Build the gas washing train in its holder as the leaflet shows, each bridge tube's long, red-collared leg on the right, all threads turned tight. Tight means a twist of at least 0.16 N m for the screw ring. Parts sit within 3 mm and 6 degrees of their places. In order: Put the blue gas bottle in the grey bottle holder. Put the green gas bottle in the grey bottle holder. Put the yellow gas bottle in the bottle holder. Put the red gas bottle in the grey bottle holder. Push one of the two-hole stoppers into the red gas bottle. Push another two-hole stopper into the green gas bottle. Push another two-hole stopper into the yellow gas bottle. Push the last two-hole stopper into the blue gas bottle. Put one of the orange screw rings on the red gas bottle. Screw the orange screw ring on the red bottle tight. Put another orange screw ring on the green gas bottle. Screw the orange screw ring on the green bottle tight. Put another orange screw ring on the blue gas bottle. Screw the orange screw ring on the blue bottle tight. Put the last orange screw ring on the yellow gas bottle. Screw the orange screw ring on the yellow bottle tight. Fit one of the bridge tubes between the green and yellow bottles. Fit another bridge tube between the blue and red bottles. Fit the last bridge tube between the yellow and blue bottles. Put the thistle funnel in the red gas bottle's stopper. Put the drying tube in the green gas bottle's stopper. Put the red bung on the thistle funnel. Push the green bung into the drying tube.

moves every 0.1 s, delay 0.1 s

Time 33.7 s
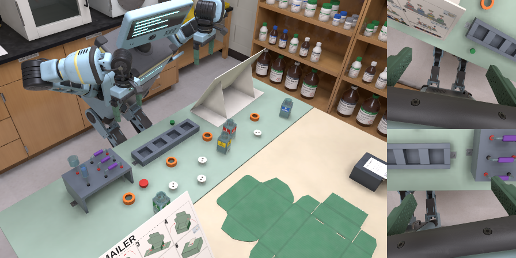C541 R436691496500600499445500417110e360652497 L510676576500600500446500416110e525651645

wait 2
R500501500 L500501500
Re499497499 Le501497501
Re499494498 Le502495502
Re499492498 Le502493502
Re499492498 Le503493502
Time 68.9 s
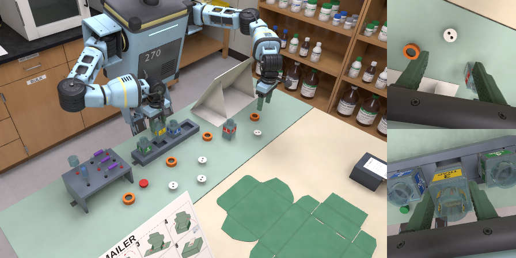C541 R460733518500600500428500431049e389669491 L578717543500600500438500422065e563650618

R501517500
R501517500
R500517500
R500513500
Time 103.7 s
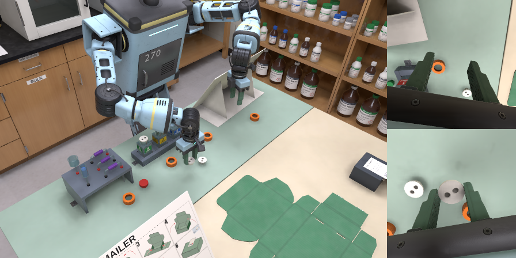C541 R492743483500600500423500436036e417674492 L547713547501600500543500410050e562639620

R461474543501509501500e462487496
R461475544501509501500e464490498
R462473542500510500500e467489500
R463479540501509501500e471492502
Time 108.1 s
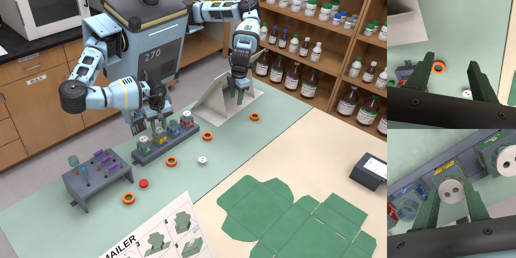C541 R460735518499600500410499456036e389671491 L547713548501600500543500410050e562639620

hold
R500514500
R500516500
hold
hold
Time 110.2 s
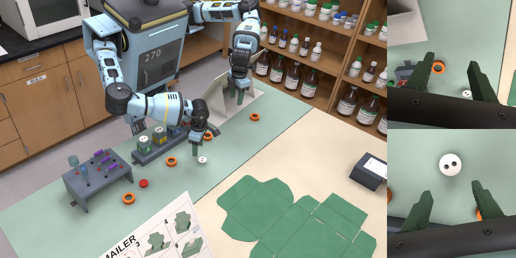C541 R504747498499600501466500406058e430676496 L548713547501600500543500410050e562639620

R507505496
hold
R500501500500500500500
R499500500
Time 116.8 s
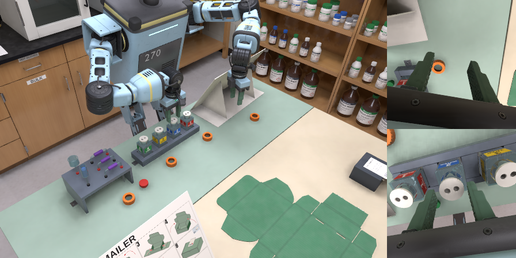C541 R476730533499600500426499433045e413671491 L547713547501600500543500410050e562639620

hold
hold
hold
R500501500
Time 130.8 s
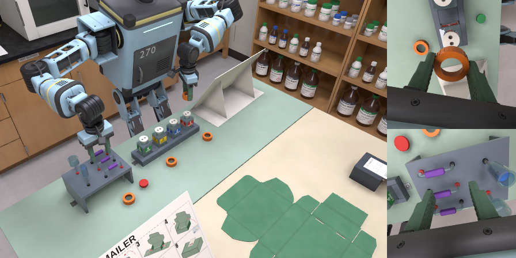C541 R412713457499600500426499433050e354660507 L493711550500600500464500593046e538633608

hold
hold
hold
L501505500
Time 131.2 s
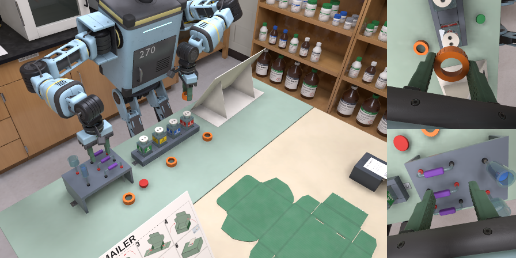C541 R412713457499600500426499433050e354660507 L493710550500600500464500593046e538633608

L500511500
L499519499
L500524498
L500521499
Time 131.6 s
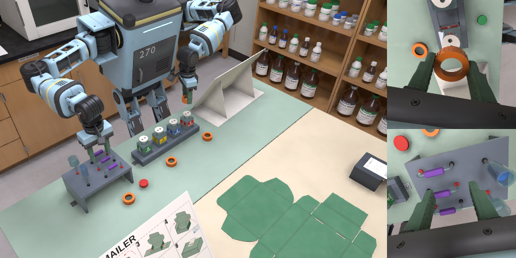C541 R412713457499600500426499433050e354660507 L493716550500600500464500593046e537635607

L500514500
L500507500
hold
hold
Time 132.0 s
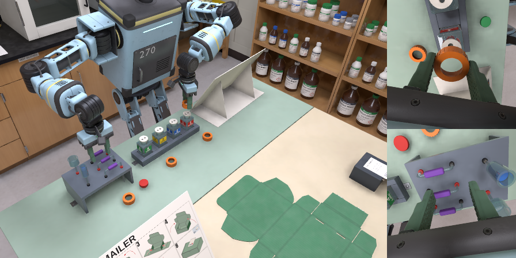C541 R412713457499600500426499433050e354660507 L493722550500600500464500593046e537639605

L500506500
L500513500500499500500
L499520500
L499524499
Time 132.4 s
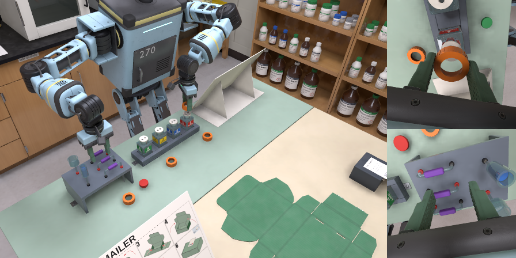C541 R412713457499600500426499433050e354660507 L493725550500600500463500593046e537640605

L499521500
L500513500
L500509500
L500508500
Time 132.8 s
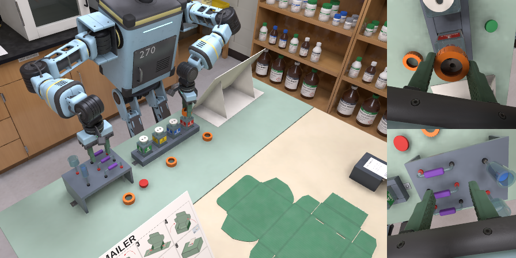C541 R412713457499600500426499433050e354660507 L493733550500600500463500593046e536645603

L500505500
hold
hold
hold
L501502500500517500500
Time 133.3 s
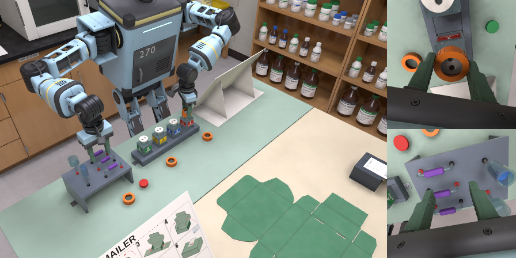C541 R411713458499600500426499433050e354660507 L492734550500600500463500593046e536646603

L501502500499536500500
L500502500499549500500
L500502499500555500500
L501502499500558500500
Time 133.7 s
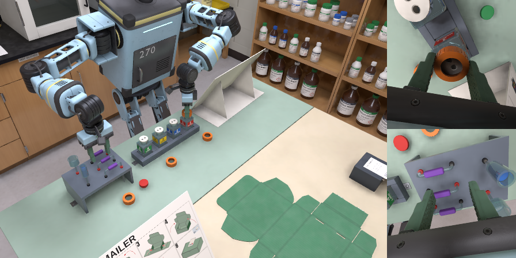C541 R412713457499600500426499433050e354660507 L493734550500600500507500600046e537648603

L501502499499559500500e502504501
L500502499499558500500
L500502499499558500500
L501502500499558500500
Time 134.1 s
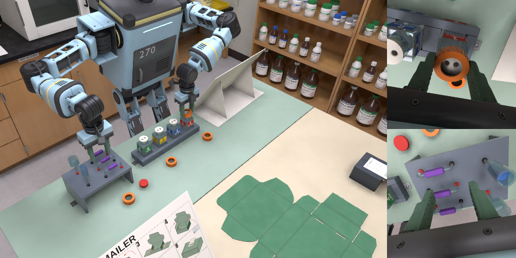C541 R412713458499600500426499433050e354660507 L492735550501600500579499561046e537650603

L500502499499559500500
L500502499500559500500
L500502500500558500500
L500502500500558500500e501502501
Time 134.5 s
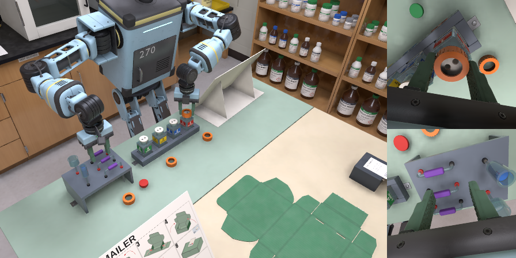C541 R412713458499600500426499433050e354660507 L492735550501600500598499480046e538652604

L500502500500558500500
L500502500500559500500
L500502500500559500500
L500502500499559500500
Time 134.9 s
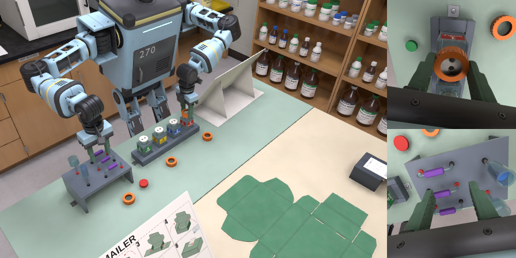C541 R412713457499600500426499433050e354660507 L492735550501600500549500413046e539653604

L500502500499558500500
L500502499500559500500e500501500
L500502499500558500500
L500502500499559500500
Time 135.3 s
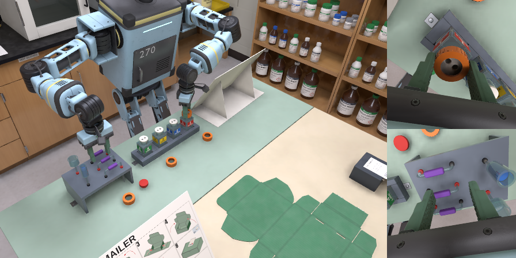C541 R412713457499600500426499433050e354660507 L492735550501600501467501406046e539655604

L500502500499558500500
L500502500499559500500
L500502500500559500500
L500502500500559500500
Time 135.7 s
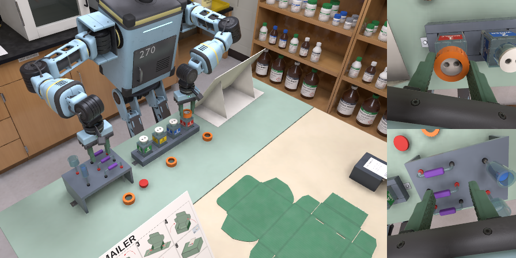C541 R412713457499600500426499433050e354660507 L492735550501600500407501463046e540656605

L500502500500557500500e500500500
L501502500500546500500
L501502500500534500500
L501502500500519500500
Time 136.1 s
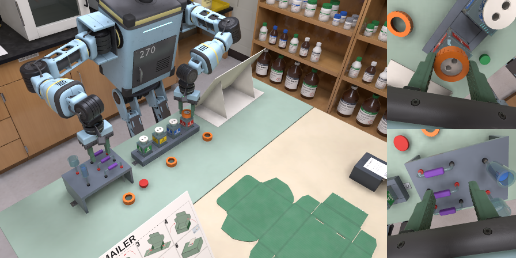C541 R412713457499600500426499433050e354660507 L492735550501600500408501540046e540656605

hold
hold
L500502500500500500512
hold
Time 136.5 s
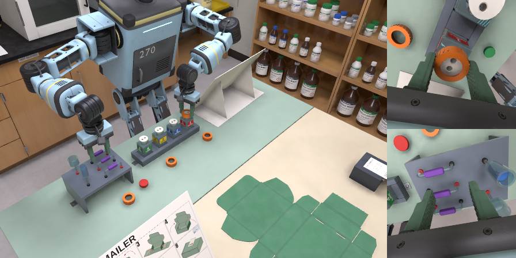C541 R411713457499600500426499433050e354660507 L492735550501600500416500555046e540656605

hold
hold
L500499500500498500500
L500499500500483500500
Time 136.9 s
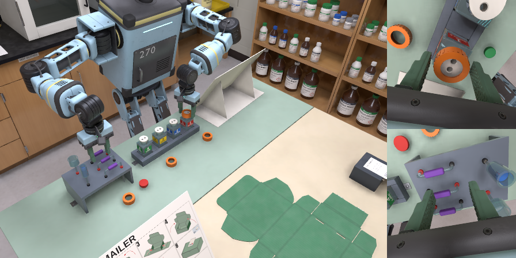C541 R412713457499600500426499433050e354660507 L493736550501600500416500555058e540657605

L501500500500466500500
L501500500500454500500
L500500500500448501500e500497500
L499500500500445501500
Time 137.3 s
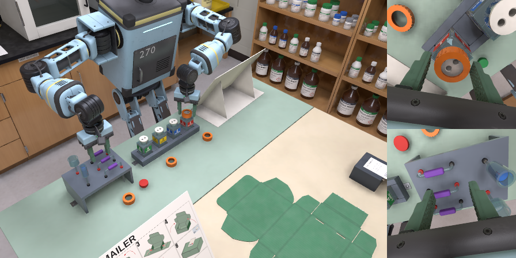C541 R412713457499600500426499433050e354660507 L493736550501600500401501514058e540656605

L500500500501445500500
L500500500501445500500
L500500500500445500500
L500500500500444500500e499496500
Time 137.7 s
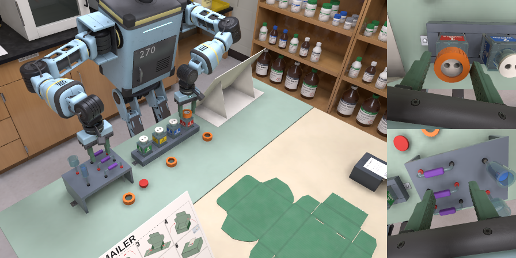C541 R412713457499600500426499433050e354660507 L493736550500600500422501438058e539656605

L500500500500444500500
L500500500500445500500
L500500500500445500500
L500500500500444500500
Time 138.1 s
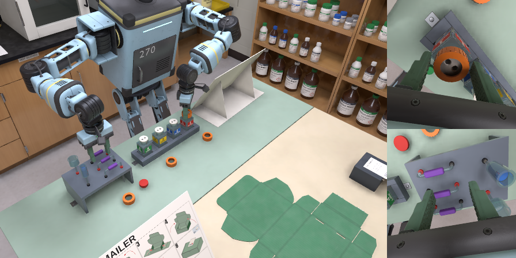C541 R412713457499600500426499433050e354659507 L493736550501600500493500400058e539655604

L500500500500444501500e499495499
L500500500500445501500
L500499500500445500500
L500500500501444500500
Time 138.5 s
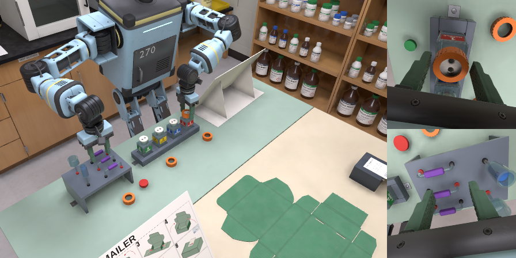C541 R412713457499600500426499433050e354660507 L493735550500600500568500427058e539653604

L500500500501446500500
L500500500500456500500
L500500500500469500460
L500500500500483500460
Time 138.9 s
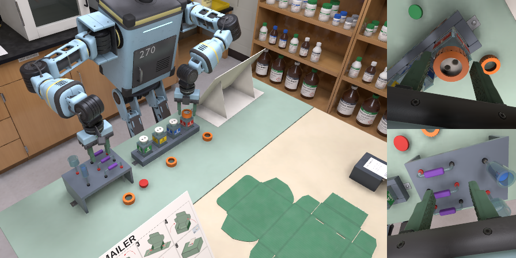C541 R412713457499600500426499433050e354660507 L493735550500600500600500494058e538652604

L500500500500494500460
L500500500500499500490
L500500500500503500490
L500500500500518500490
